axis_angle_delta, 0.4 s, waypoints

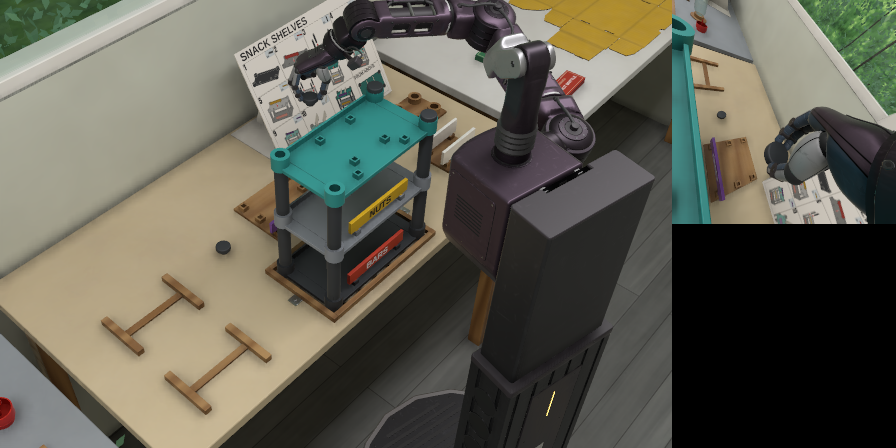R 531 88 333, 2 2 -100, 62 78 3, 25, tips 13 19 104, 21 57 106, 5 57 106, -9 35 47, -18 35 43. Base. Camera -668 874 1405, 57 -41 -71, -58 -82 1

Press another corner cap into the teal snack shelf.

position: -12.9 7.7 4.2; rotation: 0.02 -0.03 1.00 4.2; gripper: 1.1; thumb: 0.1 1.6 -0.4; index: -0.1 -0.8 -0.2; middle: 0.0 -0.8 -0.2; ring: 0.0 0.0 0.0; little: 0.0 0.0 0.0
base: 0.0 0.0 0.0
